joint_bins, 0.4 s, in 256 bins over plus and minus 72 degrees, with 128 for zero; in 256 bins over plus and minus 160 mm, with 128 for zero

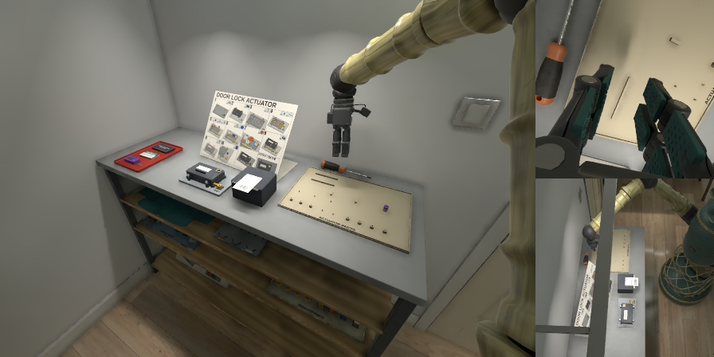R joints 144 18 4 81 -21 -75 125, 790 -394 140, -20 -4 -98, -82 55 15, 35. Torso joints 482. Base. Camera 137 -16 490, 82 -14 -55, -17 -98 0

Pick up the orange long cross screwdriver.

112 120 123 112 122 127 134 96 128 128 128 128
